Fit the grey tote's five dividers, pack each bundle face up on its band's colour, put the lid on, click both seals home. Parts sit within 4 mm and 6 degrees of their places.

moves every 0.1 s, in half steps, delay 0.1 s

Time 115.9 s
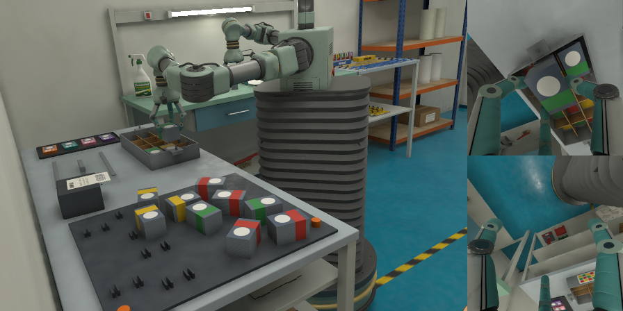C519 R494564701500600500460500408142t500418647i571541647m429541647e534516758 L432582584501600500416501445063t500544646i532481646m468482646e469536523

L433506597
L451518572
L470526546i499507499m502507499
L487524523
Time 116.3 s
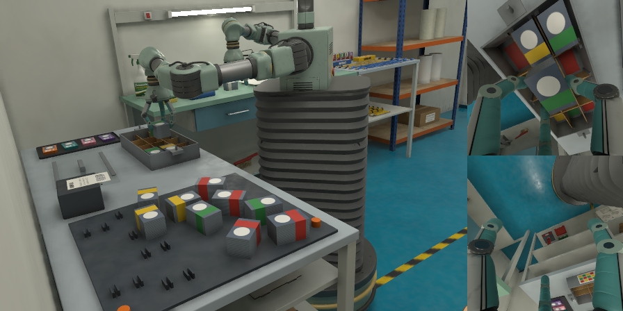C519 R494564702500600500460500408142t500418647i571541647m429541647e534516758 L422583599501600499416500446063t500544646i532481646m468482646e460536540

L496514509502500501500
hold
L502498501
hold
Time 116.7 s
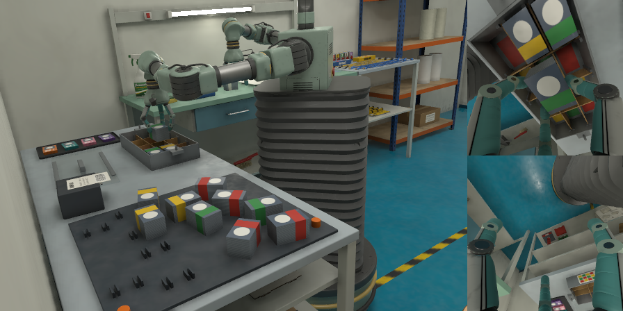C519 R494564702500600500460500408142t500418647i571541647m429541647e535516758 L421586601501600500416500446063t500544646i532481646m468482646e459538543

hold
L504500502499502502500
L505506503498502504500
L507518503
L506528501
L504536500
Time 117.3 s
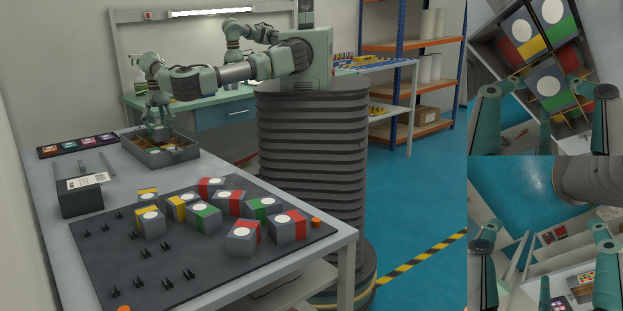C519 R494564702500600500460500408142t500418647i571541647m429541647e535516758 L421587601500600499415499447063t500544646i532481646m468482646e459539543

L503538499
L503536499
L503534499
L503532499
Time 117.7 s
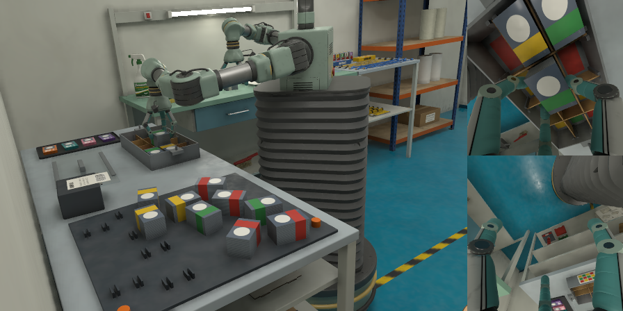C519 R494564702500600500460500408142t500418647i571541647m429541647e535516758 L421594601499600499415499447063t500544646i532481646m468482646e459542543

L502530501t500491499i499505500m502505500
L504524502t500497500i500502500m500502500
L504514502t500501500i501500500m499500500
Lt500502500i502499500m498499500
